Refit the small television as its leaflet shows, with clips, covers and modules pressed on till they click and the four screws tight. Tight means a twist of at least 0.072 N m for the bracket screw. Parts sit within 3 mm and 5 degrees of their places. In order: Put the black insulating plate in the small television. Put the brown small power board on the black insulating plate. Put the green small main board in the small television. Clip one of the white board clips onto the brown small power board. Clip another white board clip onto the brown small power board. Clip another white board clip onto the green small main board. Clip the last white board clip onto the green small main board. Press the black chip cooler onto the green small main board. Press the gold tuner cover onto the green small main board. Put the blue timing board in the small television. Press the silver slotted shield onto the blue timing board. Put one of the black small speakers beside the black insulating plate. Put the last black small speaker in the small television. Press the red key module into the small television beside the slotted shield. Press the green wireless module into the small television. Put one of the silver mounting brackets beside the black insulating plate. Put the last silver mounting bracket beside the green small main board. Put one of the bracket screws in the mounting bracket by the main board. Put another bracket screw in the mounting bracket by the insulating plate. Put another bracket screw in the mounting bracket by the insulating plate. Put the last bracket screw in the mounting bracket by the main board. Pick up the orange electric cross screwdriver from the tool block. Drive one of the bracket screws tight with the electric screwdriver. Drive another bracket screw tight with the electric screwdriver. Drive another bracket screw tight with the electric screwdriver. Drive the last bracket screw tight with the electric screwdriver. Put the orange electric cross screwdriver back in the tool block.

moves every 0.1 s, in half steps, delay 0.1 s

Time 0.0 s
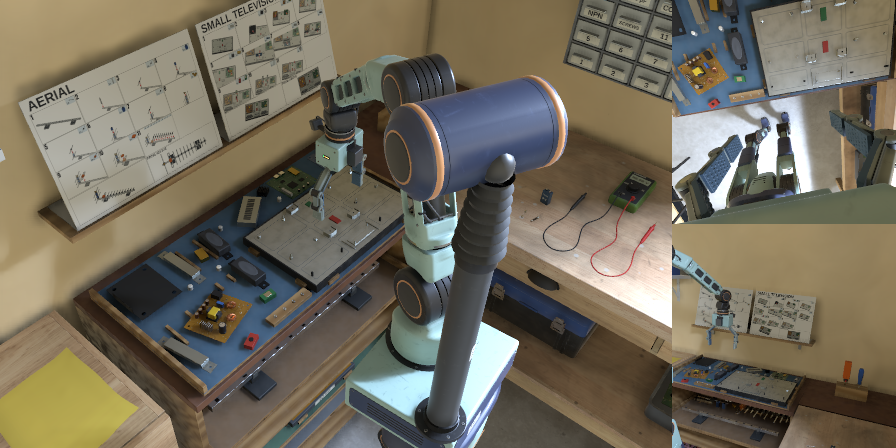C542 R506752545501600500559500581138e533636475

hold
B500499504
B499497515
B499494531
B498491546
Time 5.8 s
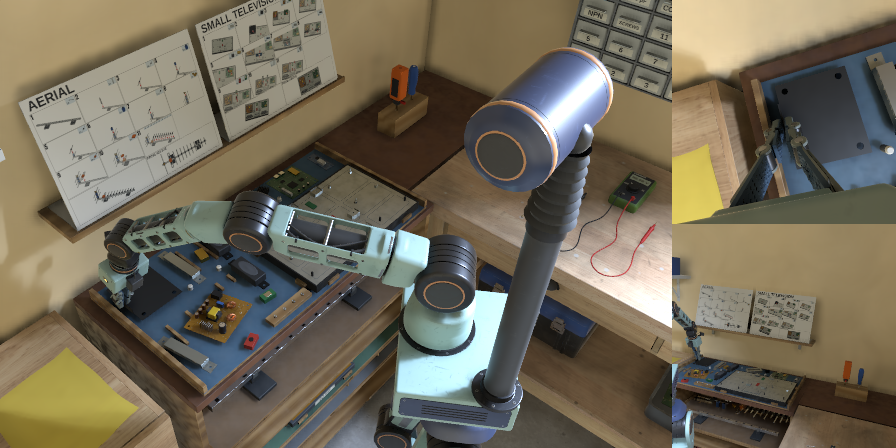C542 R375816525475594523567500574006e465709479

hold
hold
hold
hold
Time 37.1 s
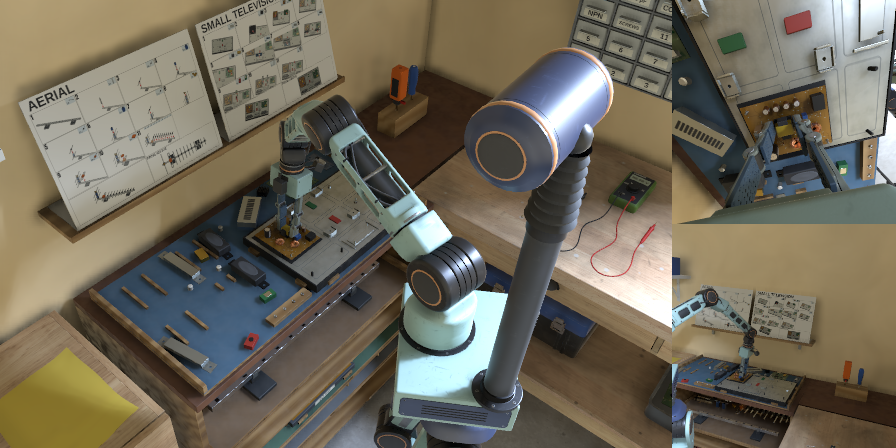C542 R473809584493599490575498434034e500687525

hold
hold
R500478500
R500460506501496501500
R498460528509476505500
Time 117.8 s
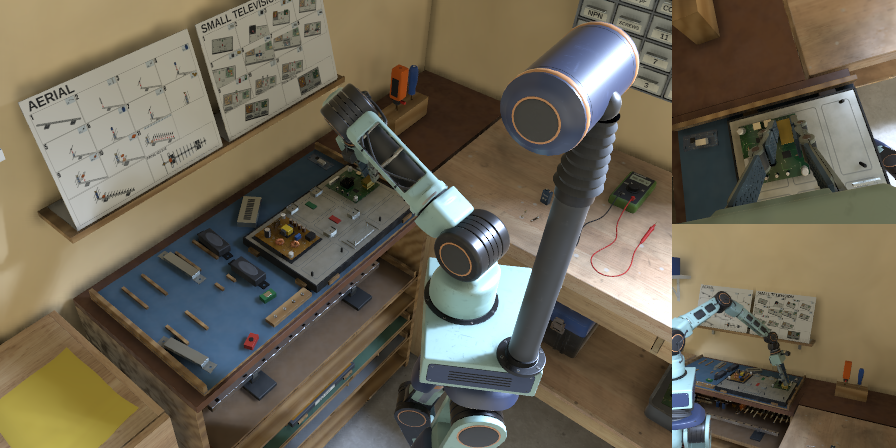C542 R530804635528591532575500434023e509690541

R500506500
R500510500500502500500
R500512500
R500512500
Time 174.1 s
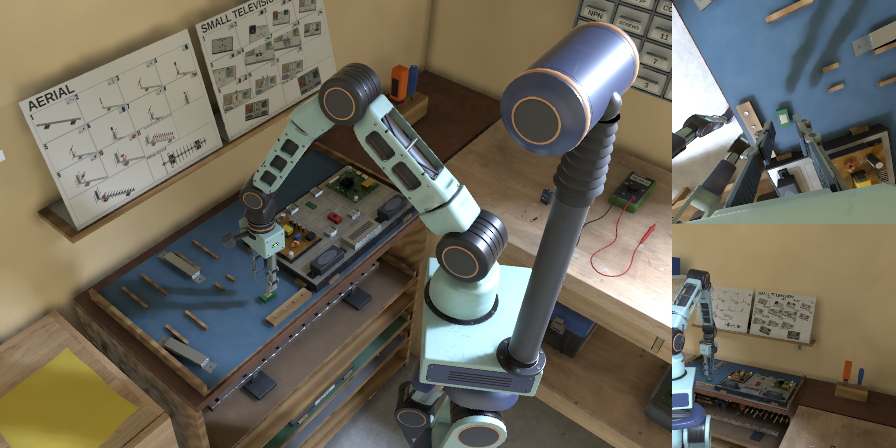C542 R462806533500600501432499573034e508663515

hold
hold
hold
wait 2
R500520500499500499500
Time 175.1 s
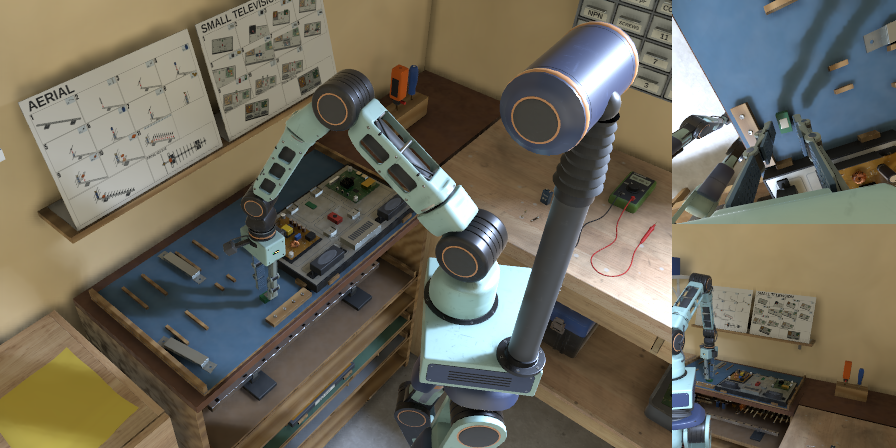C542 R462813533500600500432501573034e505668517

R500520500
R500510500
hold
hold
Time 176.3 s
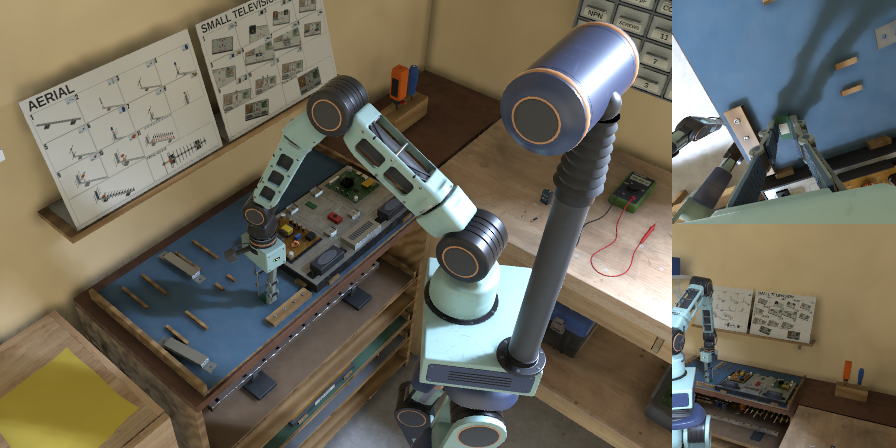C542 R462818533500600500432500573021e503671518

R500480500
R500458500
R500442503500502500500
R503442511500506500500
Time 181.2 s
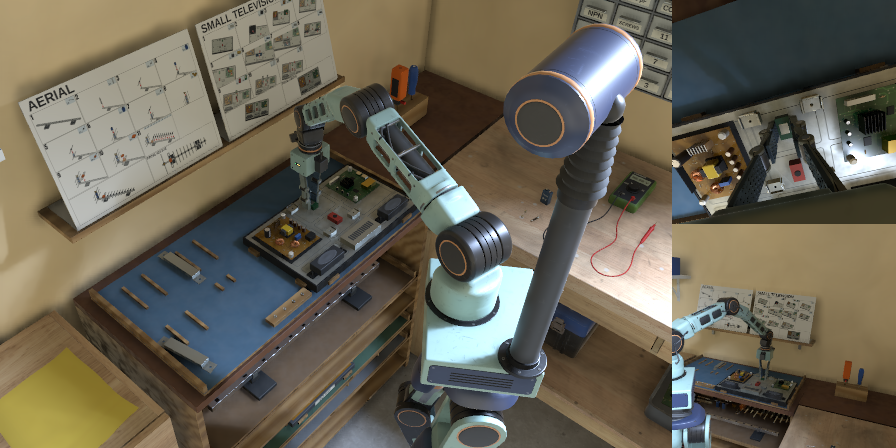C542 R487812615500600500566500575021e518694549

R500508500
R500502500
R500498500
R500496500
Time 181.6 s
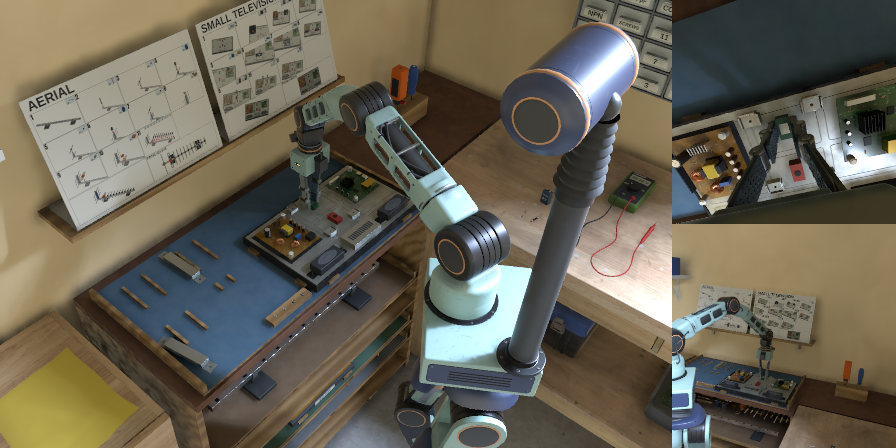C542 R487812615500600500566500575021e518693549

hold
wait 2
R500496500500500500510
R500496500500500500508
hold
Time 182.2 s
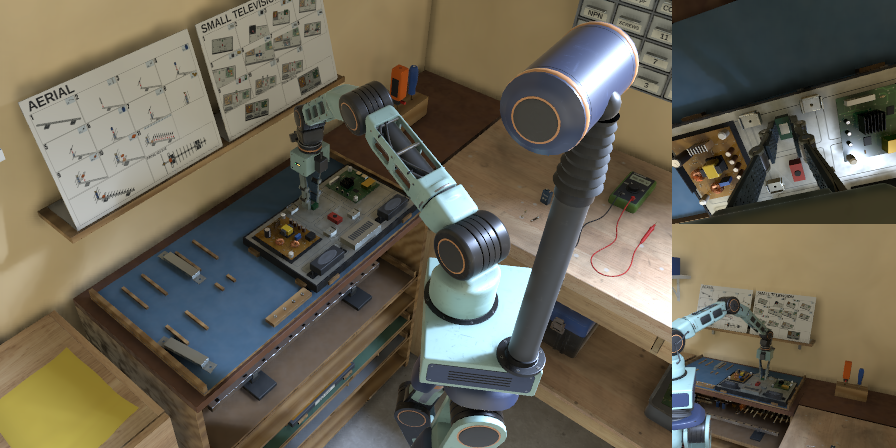C542 R487812615500600500566500575025e518692549

hold
hold
hold
R500478500
R497458492500500500503e494470483
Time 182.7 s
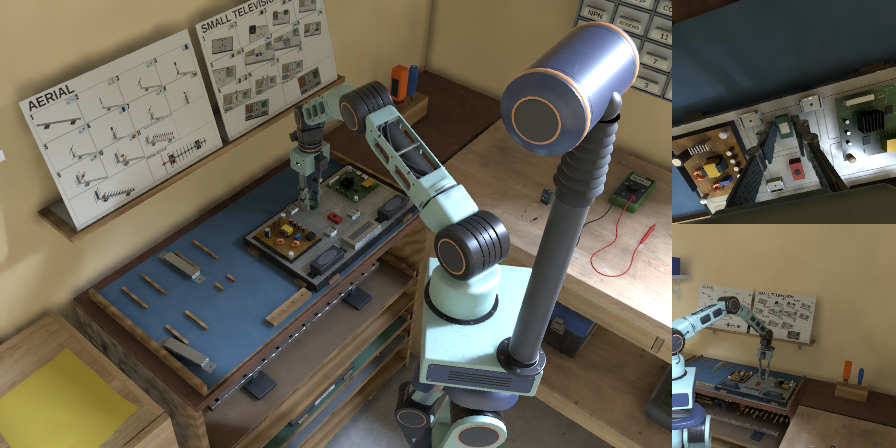C542 R487811615500600500566500575029e518692549

R480456460500498500503
R458470422499496499500
R444486401498496496500
R443496394497496494500
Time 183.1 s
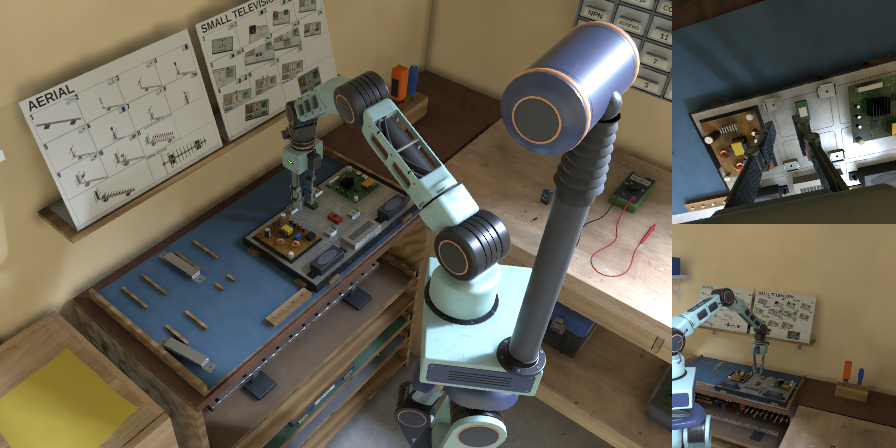C542 R480803601501600500564499577032e513681539

R441500390496496496500
R441500390497496497500
R441500390497496497500
R441500387497496497500
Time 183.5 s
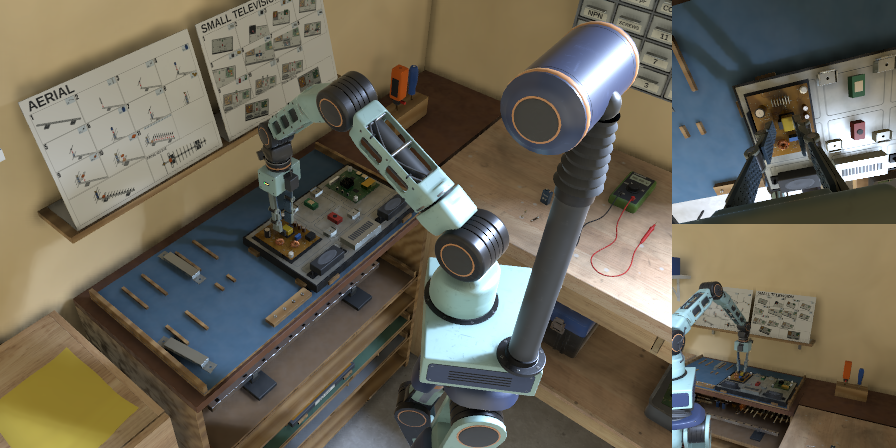C542 R469803580504600499562499578032e507676529

R443500391497496497500
R440500389497494497500
R440500389497494497500
R441500387496496496500
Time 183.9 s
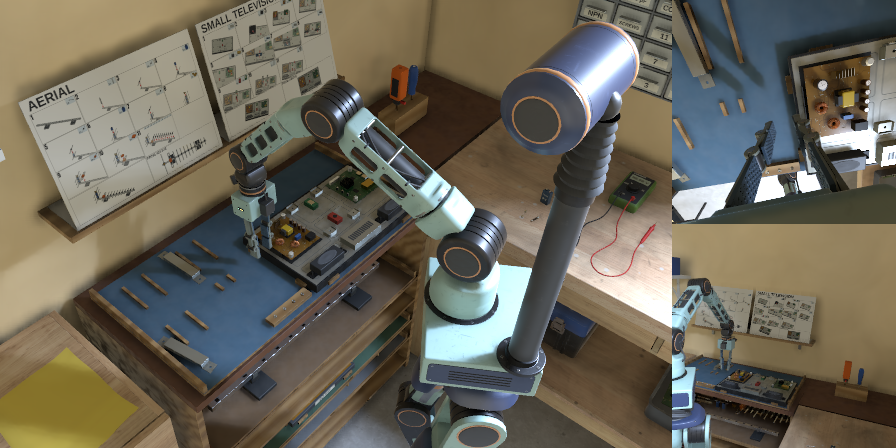C542 R454803553506600497559499581032e499673513

R443500391497496497500
R441500390497496497500
R441500390497496497500
R441500390496496499500
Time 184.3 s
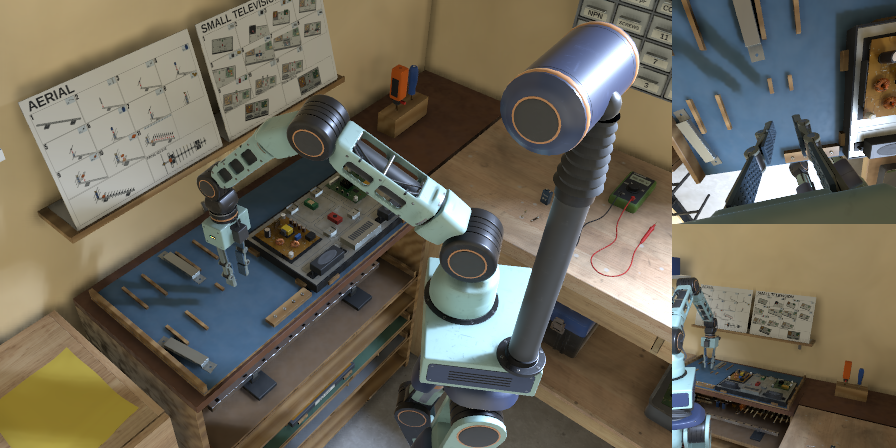C542 R443803532508600496557498582032e494674503

R443500391496494499500
R443500391497494497500
R443500391497496497500
R444502396497496497500
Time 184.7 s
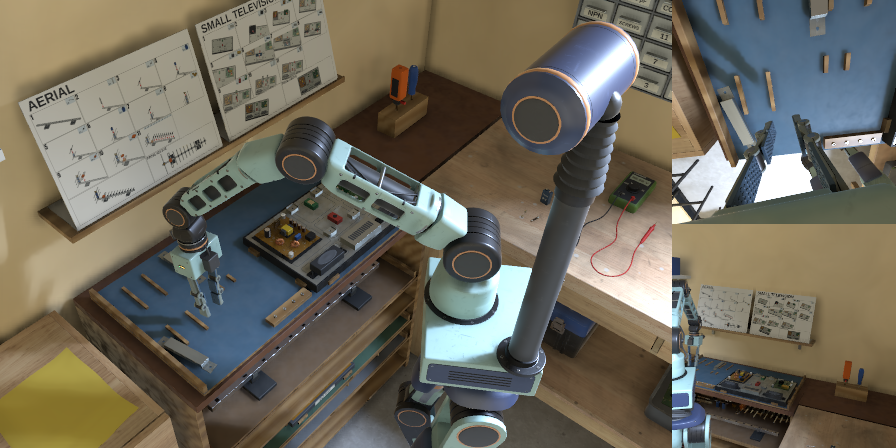C542 R428803506511599494553499585032e488679489

R452502411
R461504428497498500500
R476508455497498500500
R488512478
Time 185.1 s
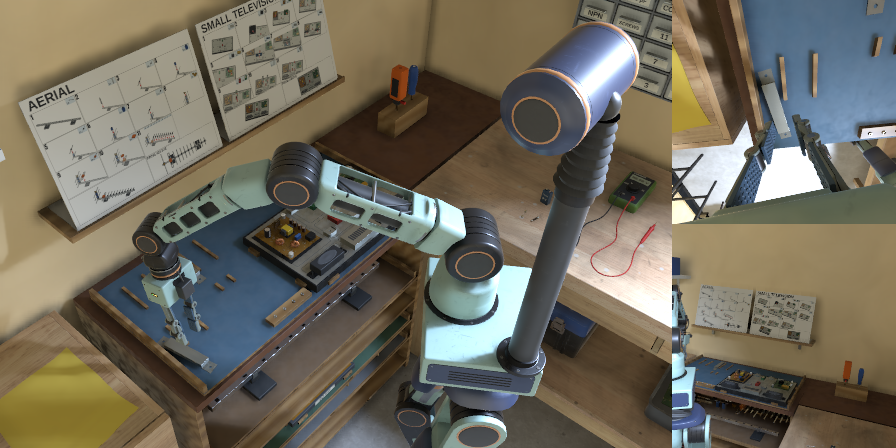C542 R420803490512599494552499586032e484684483

R496510493
R499506499
hold
hold
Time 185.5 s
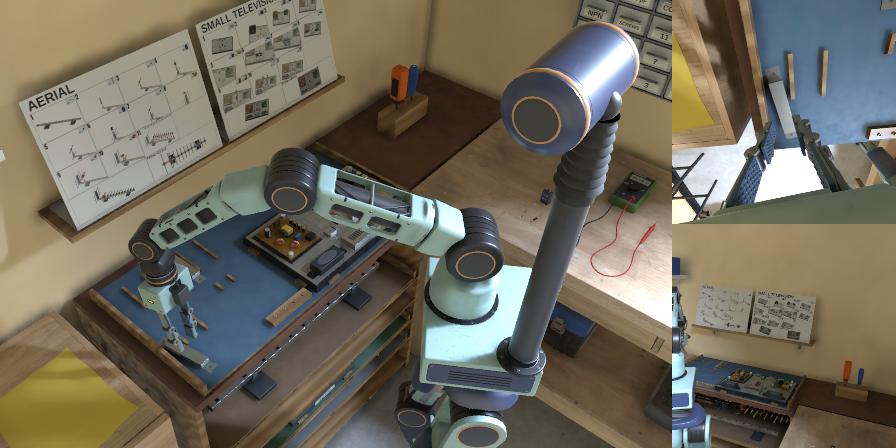C542 R419805489512599493552500586032e483687481

hold
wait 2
R500520503
R500538506
R502544504
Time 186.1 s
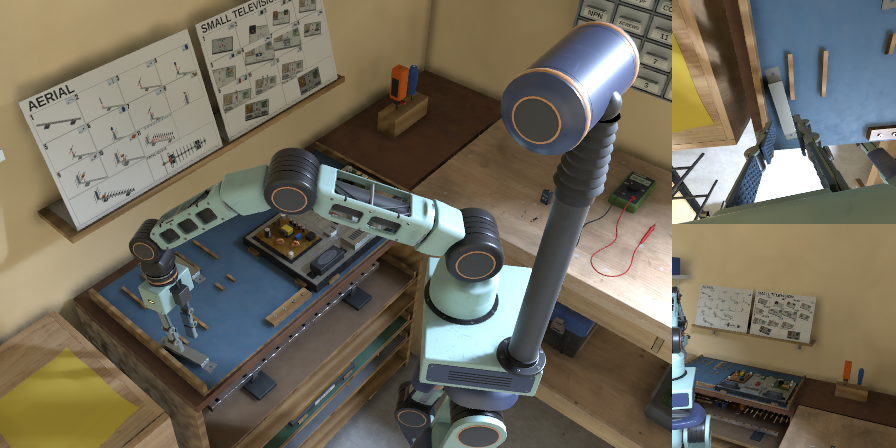C542 R419807489512599493552500586032e483688482

R500536503
R500528500
R500520500
R500510500
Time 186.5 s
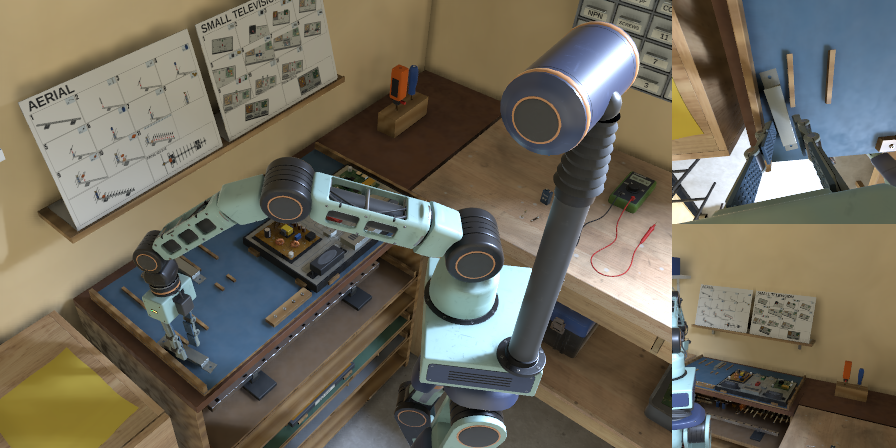C542 R420815490512599493552500586032e481693482

hold
hold
R500500500501500499468
hold
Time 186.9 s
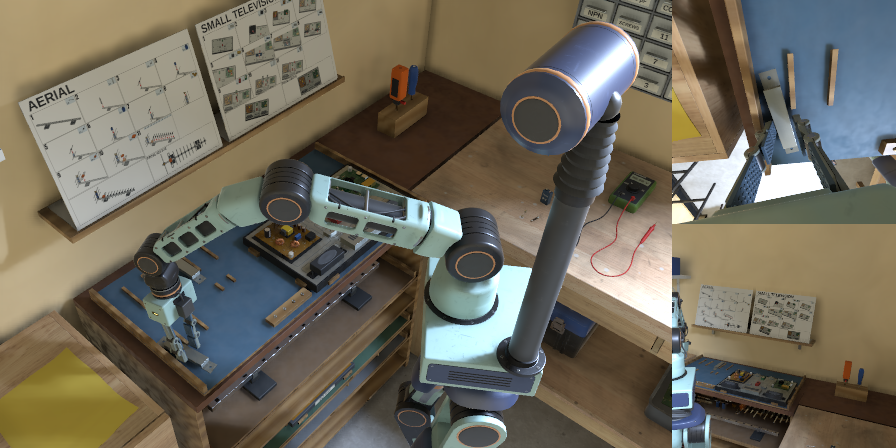C542 R419816490512599493552499586032e481694482

R500500500500500500500
R500500500
hold
hold
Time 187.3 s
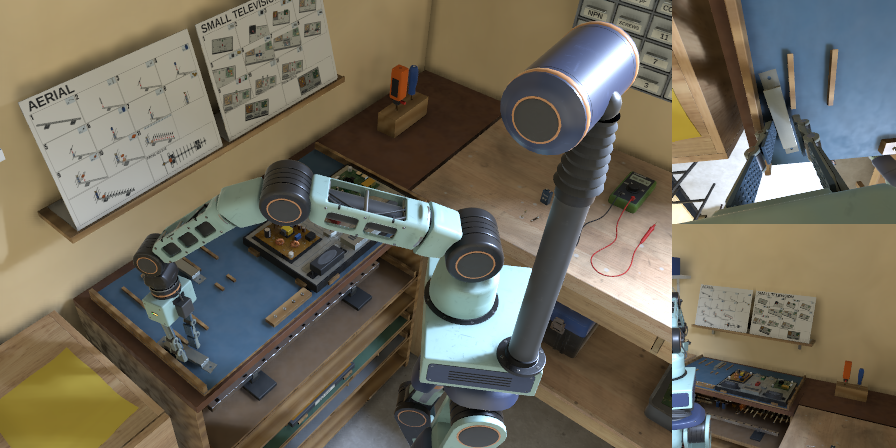C542 R419816490512599493552499586028e481694482

hold
hold
hold
hold
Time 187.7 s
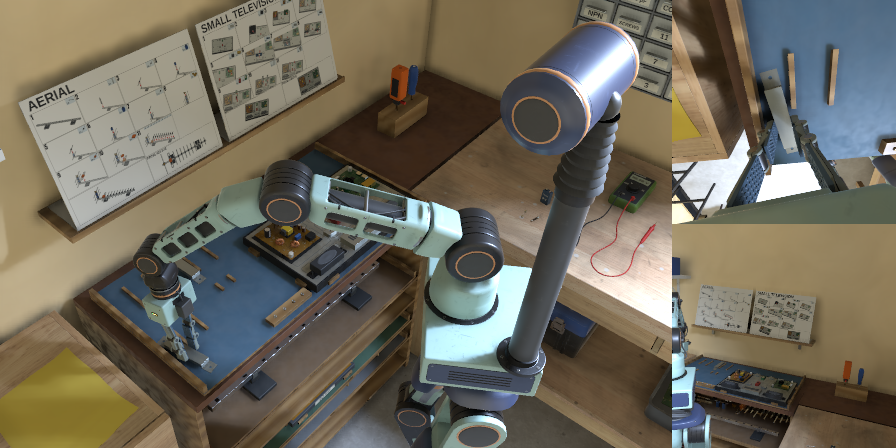C542 R419816490512599493552500586025e481694482

R501482501
R501462501
R500446500
R503442506
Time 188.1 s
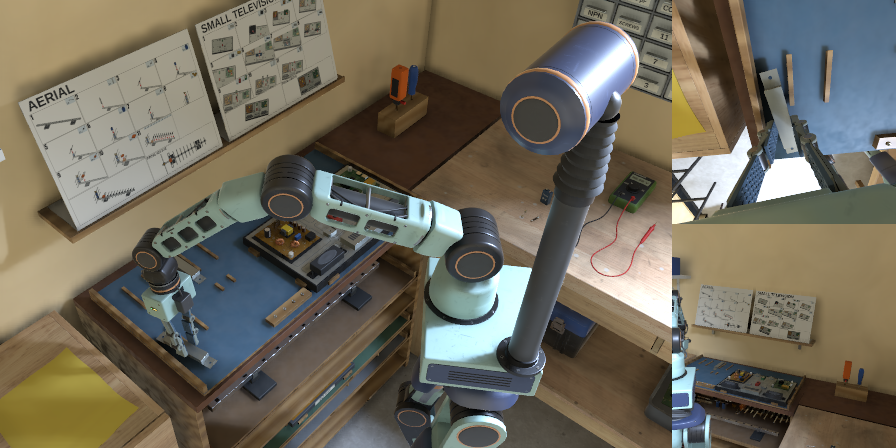C542 R420811490512599493552500586025e482691482

R516444524
R531450549500502500500
R546470576500504500500
R557490592499506499500
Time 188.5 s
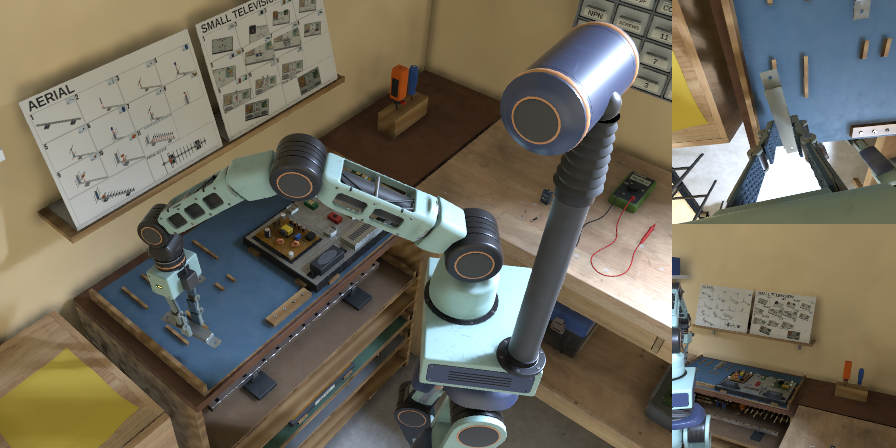C542 R426799500511599493553500585025e487679486

R563500600
R563500600501504499500
R564500601503504500500
R564500598500506500500
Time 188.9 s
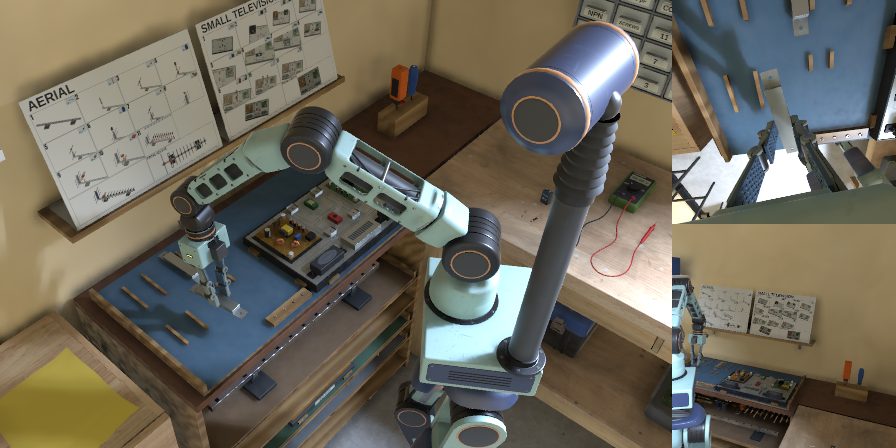C542 R438799518512599493556500583025e491674495

R564500601
R563500600501504499500e521492545
R563500600501506499500e521496542
R563500597
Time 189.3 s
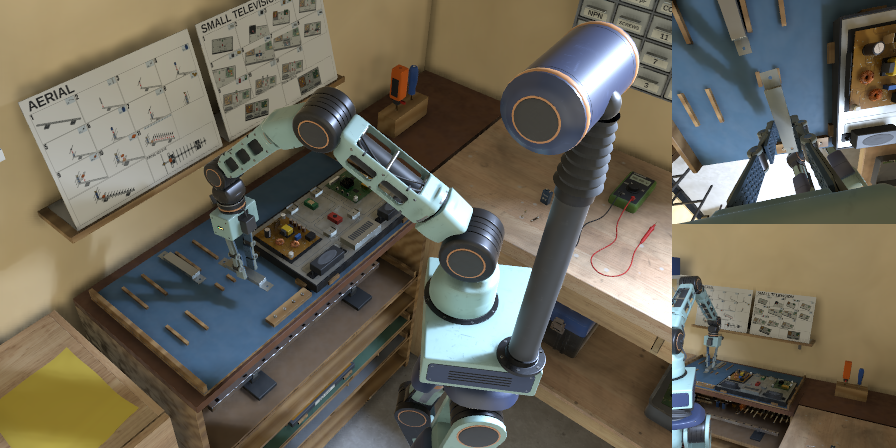C542 R452799540511599492559500581025e497671506

R564498601500504500500
R566498603501506501500
R563500600503506500500
R563500600501504499500
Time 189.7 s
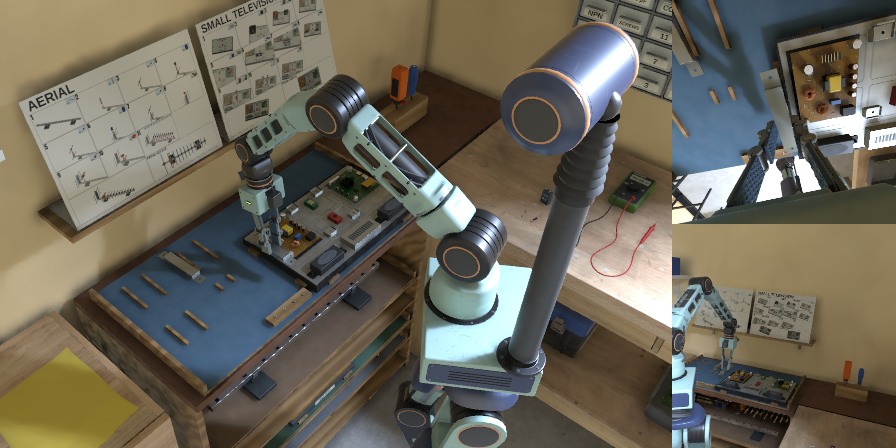C542 R466799562511599492562500579025e503671517

R563500597500504500500
R564500598500504500500
R564500601503504500500
R560502591503504500500
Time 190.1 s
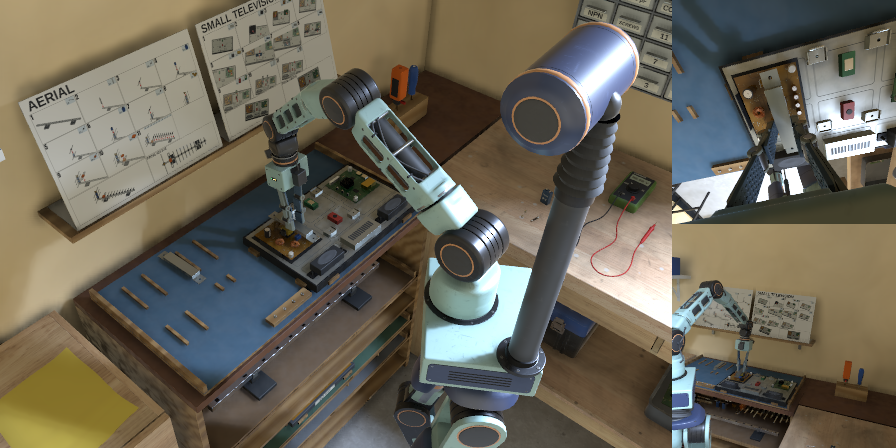C542 R480799583511599491564500577025e509675530

R546510574
R534520551500502500500
R515522525
R503520508
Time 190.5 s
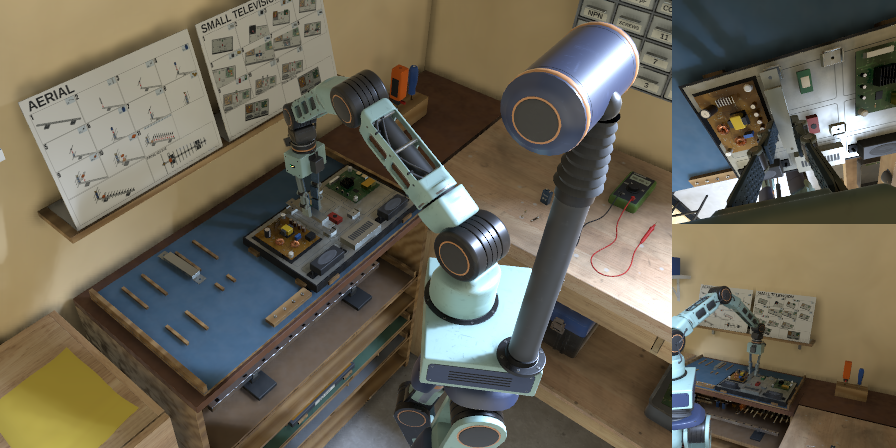C542 R489802597511599491566500575025e514681539

R499514499
R499508499
R500502500
hold
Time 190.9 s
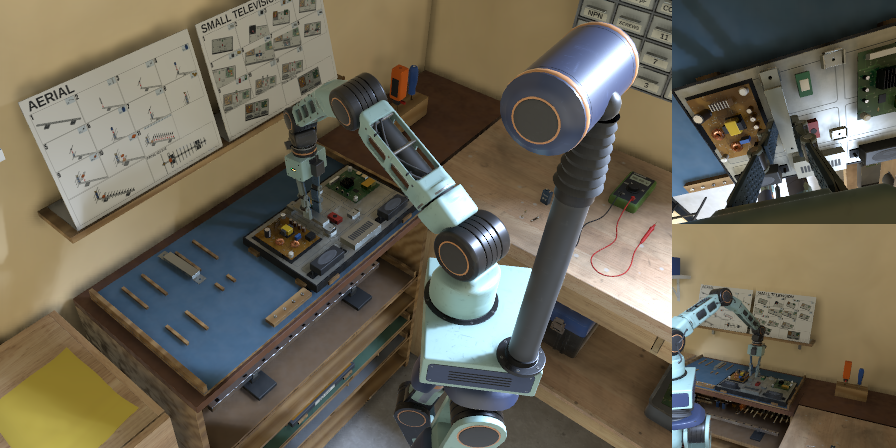C542 R489805598510599491566500575025e513683540

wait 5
R500502497
R500504497
R500508497
R500512500
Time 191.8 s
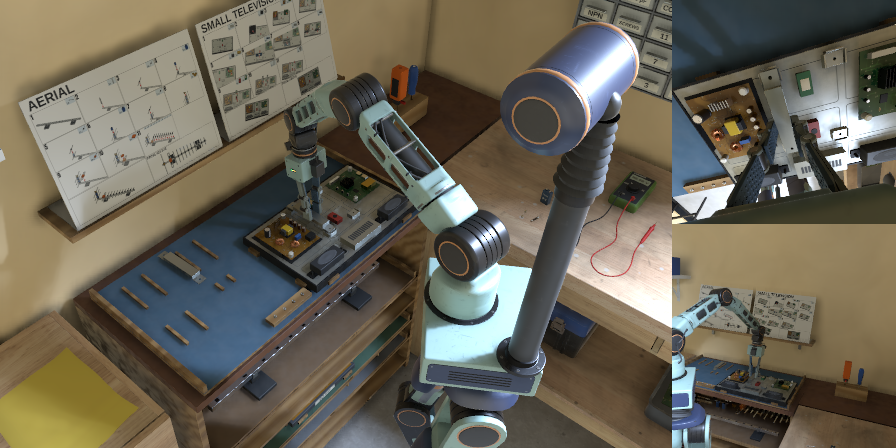C542 R489806597510599491566500575025e513683540

R500512500
R500508500
R500504500
R500504500500500500500
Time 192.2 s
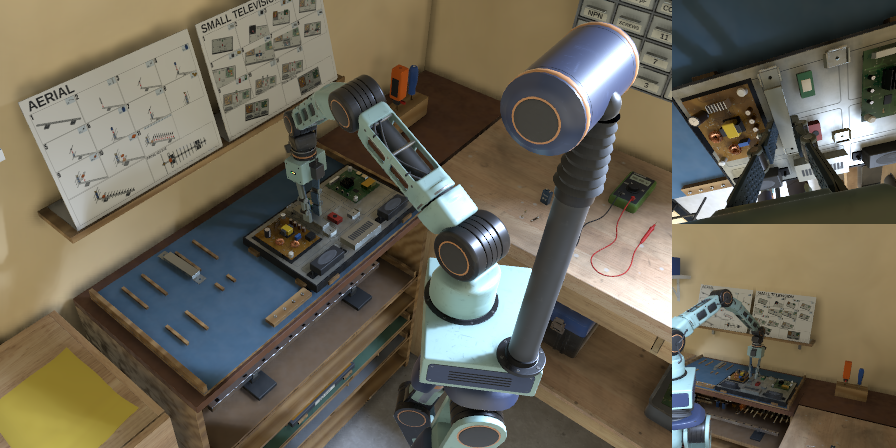C542 R489807597511599491566500575025e513685541

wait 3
R500504500500500500510
R500504500500500500508
hold
hold
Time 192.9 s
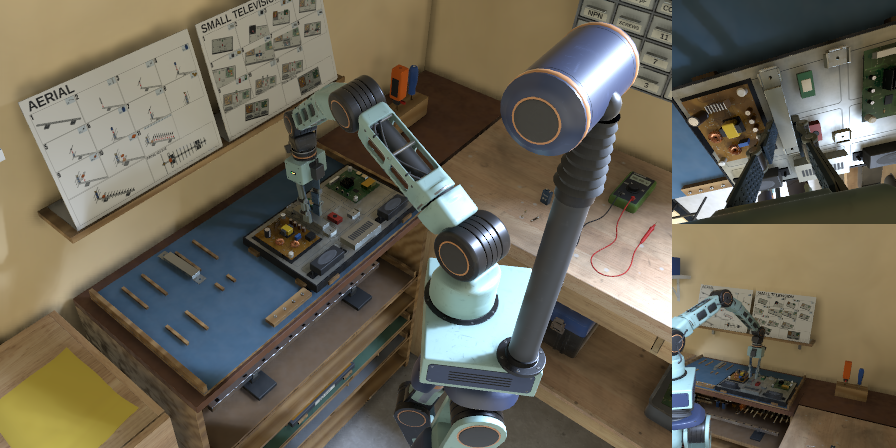C542 R489808597511599491566500575033e513685541

hold
hold
R499480499
R491462495501500501500
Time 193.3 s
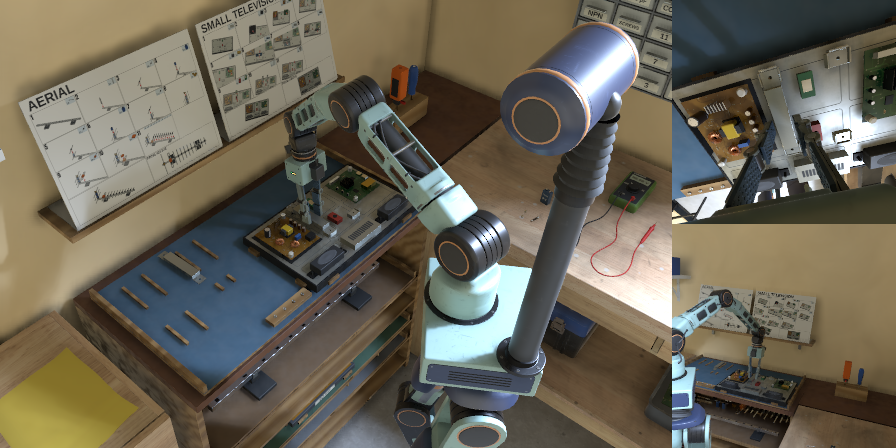C542 R489808597511599491566500575033e513685541

R457464479506500505500
R422480460507500510497
R399490449510498512500
R395496448512498514500
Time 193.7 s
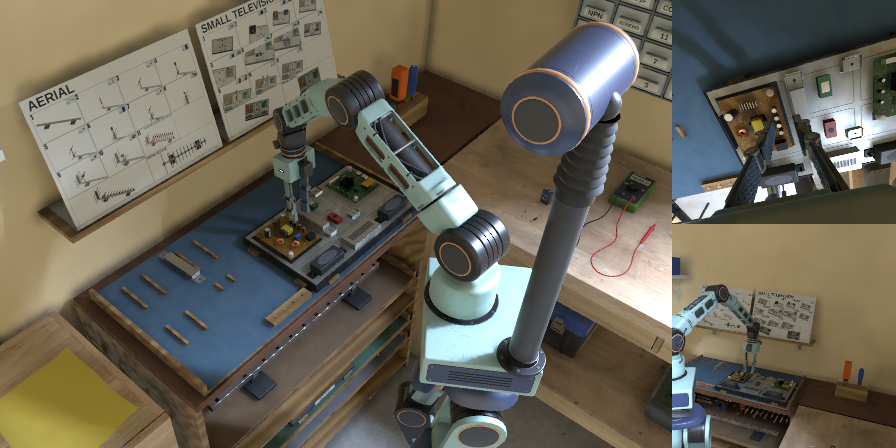C542 R477801592506600495566500576031e511679536

R395498448512500514500
R395500448510500515500
R397500450510498515500
R397500450512498514500
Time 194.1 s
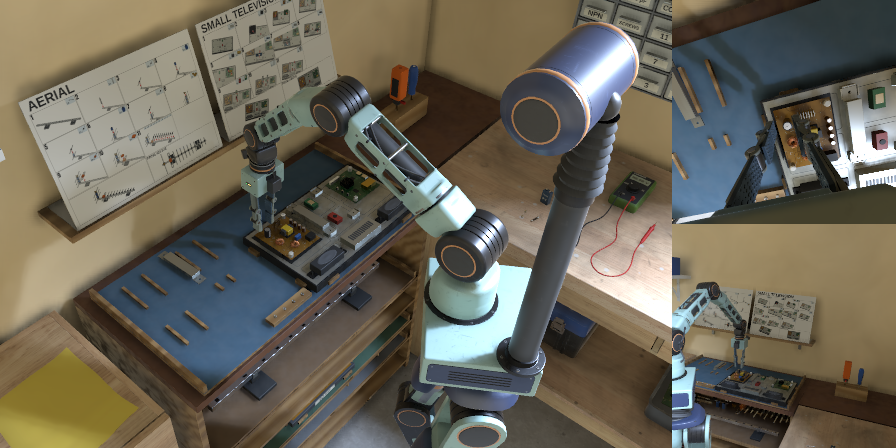C542 R452801579494600505565500576030e503677524

R394498447512498514500
R396498447512498514500
R395498448510498515500
R397500450510498515500
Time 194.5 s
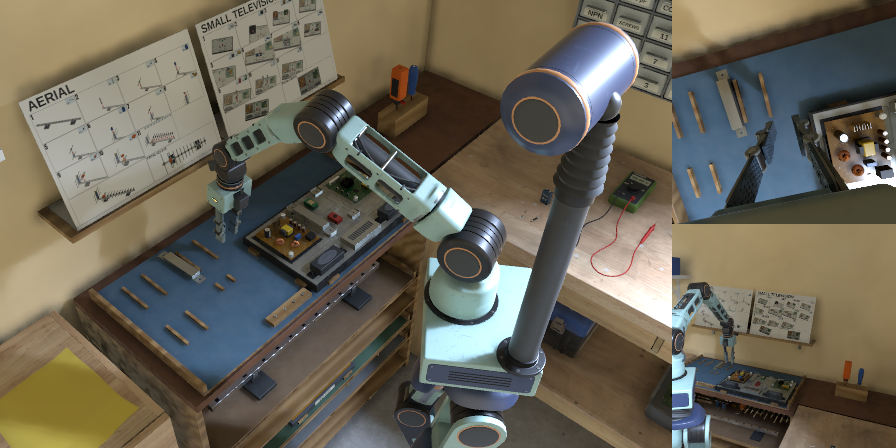C542 R432801569485598513564500577030e497679516

R398500451512500514500
R402502455512500514500
R421508470509498511500
R442516489504498507500
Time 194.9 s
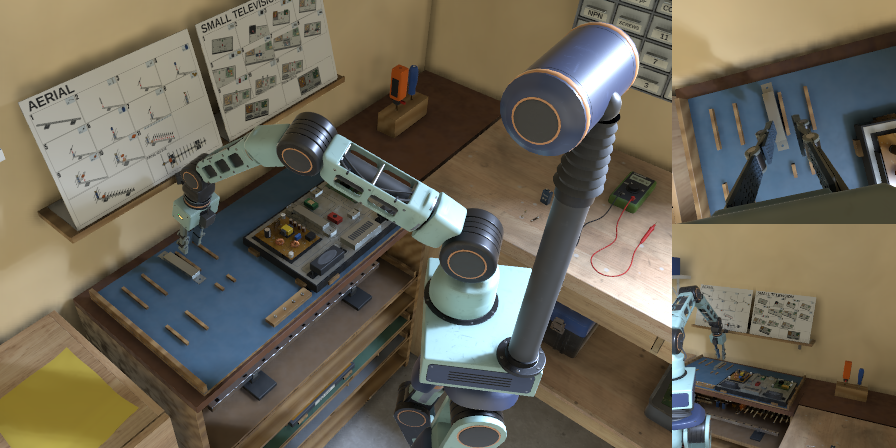C542 R410801559476595520563500577030e489684506

R465516505502500504500
R482514510
R492508509
R496504504
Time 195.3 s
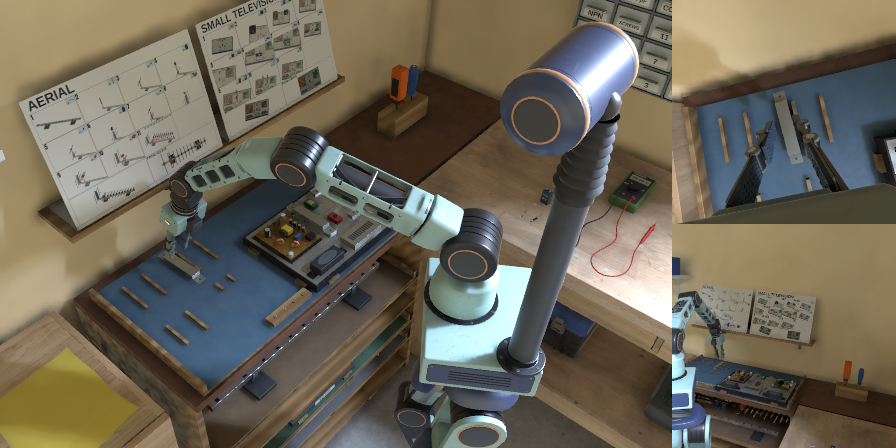C542 R403804560474594522563500578030e486692505

R499502501
hold
hold
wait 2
R500520500
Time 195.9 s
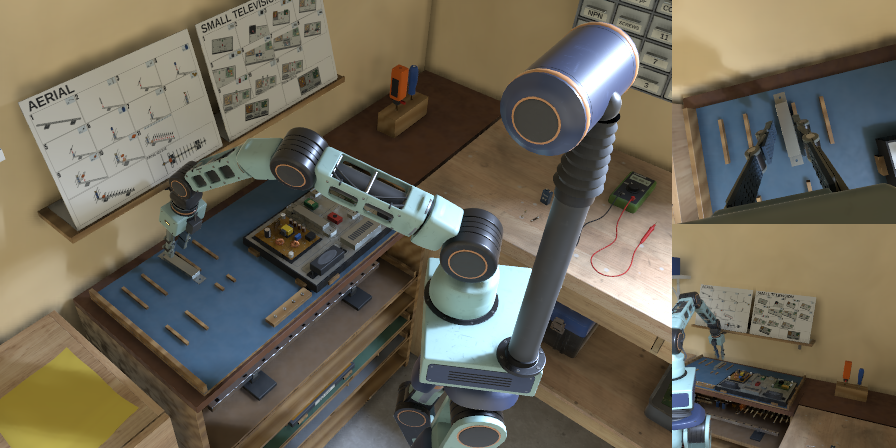C542 R403805560473594522563500578030e486693506

R501538501501500499500
R501544501
R500536500
R501528499
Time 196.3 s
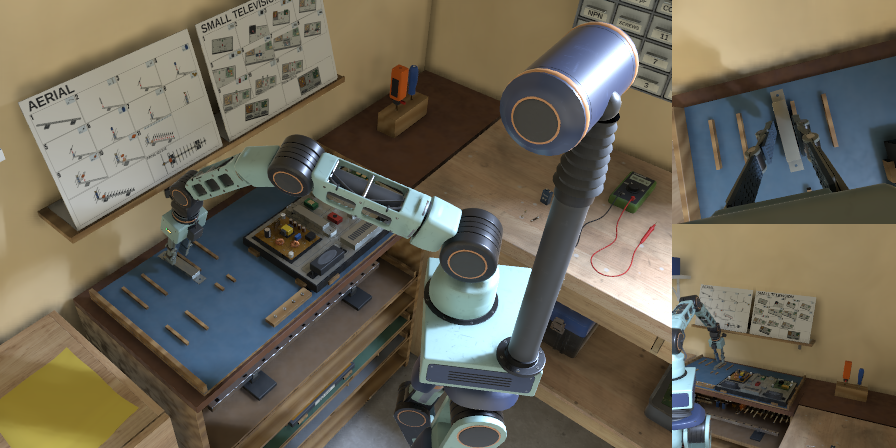C542 R403812560474594522563499578030e484697506

R501520499
R500510500
hold
hold
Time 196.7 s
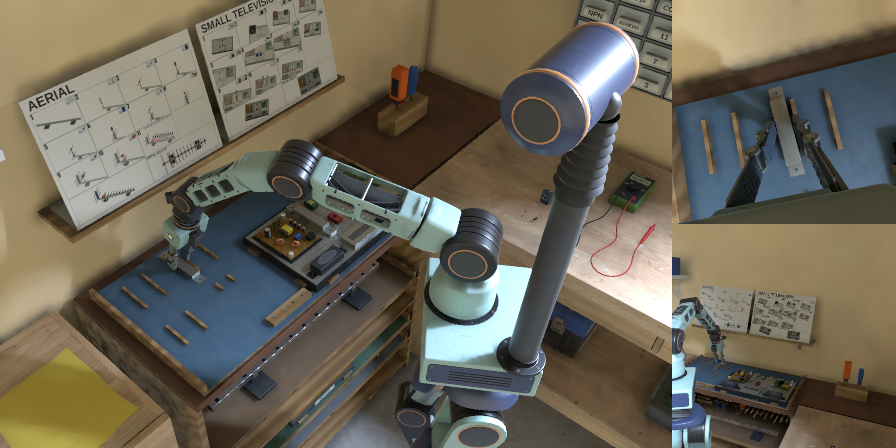C542 R403816560474594522563499578030e484700506

R500500500500500500470
hold
hold
hold
hold
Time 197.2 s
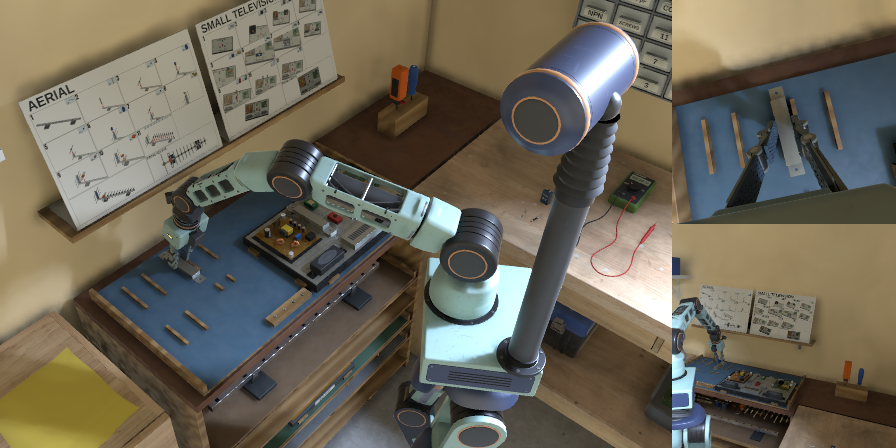C542 R403816560474594522563499578026e484700506

hold
hold
hold
R500480500
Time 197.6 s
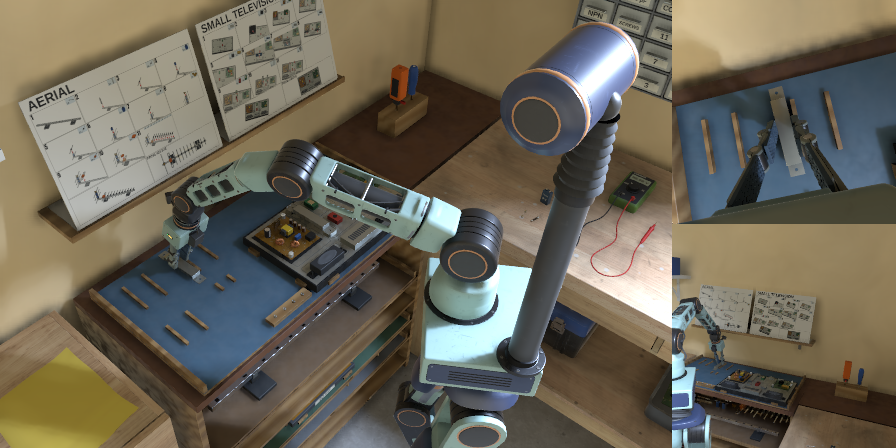C542 R403816560474594522563499578025e484700506

R501458499
R510434493
R527426489
R558438511
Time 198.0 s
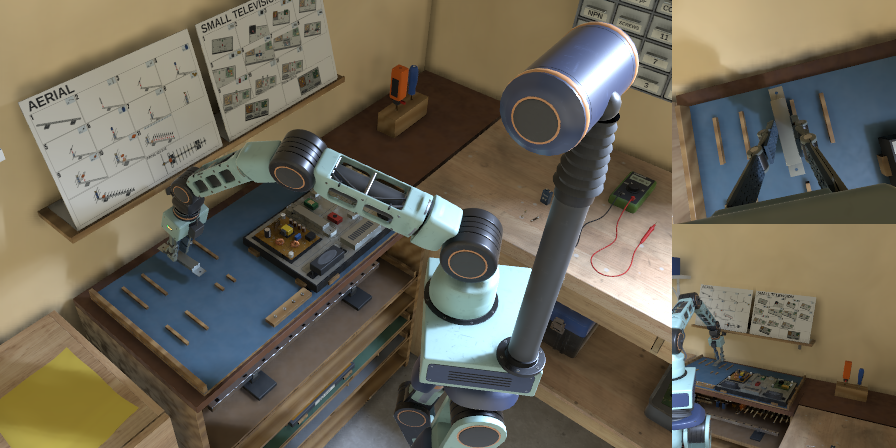C542 R405806559474594522563499578025e485694505

R590464538
R607488559
R607496564499502499500
R605500566
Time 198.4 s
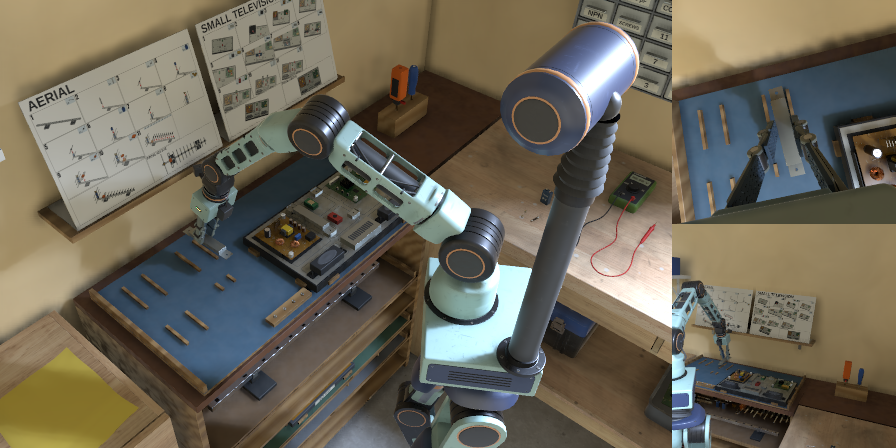C542 R427799569474594522563500577025e497675512

R608500569
R604500567500502500500
R604500567
R604500567
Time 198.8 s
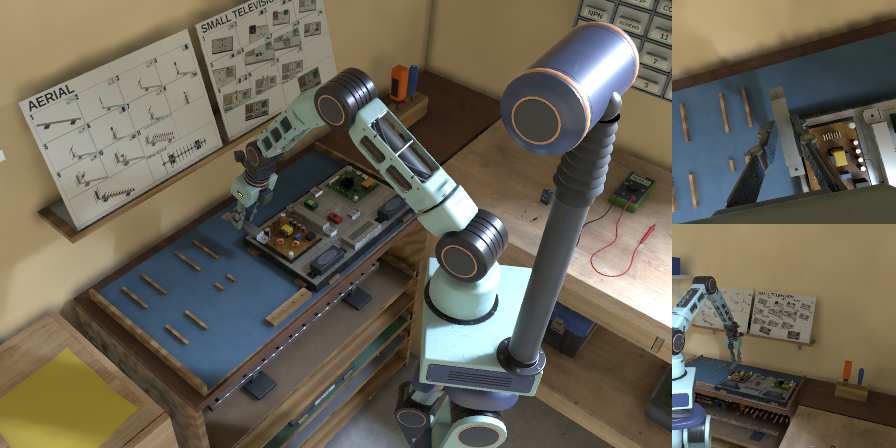C542 R447799582474594523564500577025e507670522

R607498567499502499500
R607498567
R605500566500502500500
R604500567
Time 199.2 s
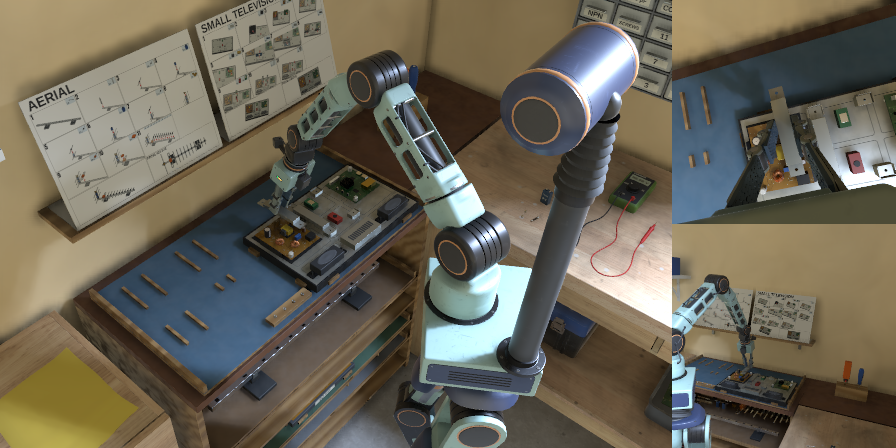C542 R470799596474594522565500576025e522666534

R607500567500502500500
R607500567
R603500566
R584508554500502500500
